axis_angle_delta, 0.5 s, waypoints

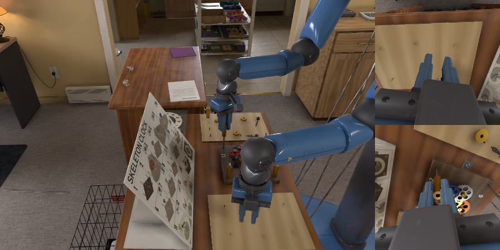R 506 -30 123, 0 0 -100, -87 -50 0, 14. L 487 340 92, 0 0 -100, 97 -22 0, 20. Base. Camera 644 834 752, 0 -81 -58, -100 2 -2

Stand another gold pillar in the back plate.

right position: 0.0 0.0 -1.1; gripper: 0.0
left position: 0.0 0.0 0.0
base: 0.0 0.0 0.0
